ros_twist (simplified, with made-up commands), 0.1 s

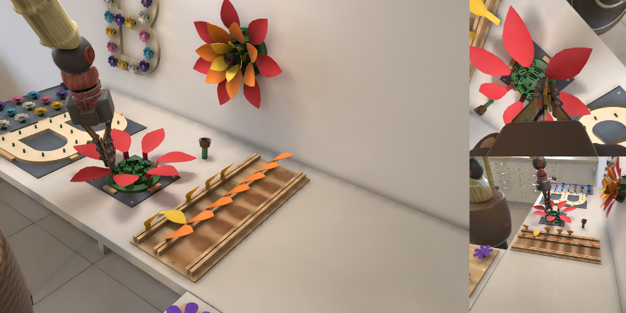R 478 150 60, 20 -1 -98, -81 56 -17, 0. Base. Camera 53 -737 647, 59 62 -51, 74 -66 6

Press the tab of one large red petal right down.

twist: {linear: {x: 0.008, y: 0.004, z: -0.026}, angular: {x: 0.00, y: 0.00, z: 0.00}}
gripper: {position: 0.000}
cmd_vel: {linear: {x: 0.000, y: 0.000}, angular: {z: 0.00}}
